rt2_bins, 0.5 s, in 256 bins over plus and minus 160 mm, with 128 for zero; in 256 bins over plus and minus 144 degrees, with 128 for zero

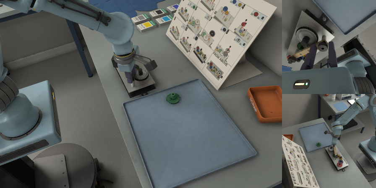R 502 -129 84, 1 0 -100, -60 -80 0, 33. Base. Camera 396 -674 589, 16 67 -73, 92 -36 -12

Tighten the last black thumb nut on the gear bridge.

0 131 129 128 128 128 134 193 128 128 128
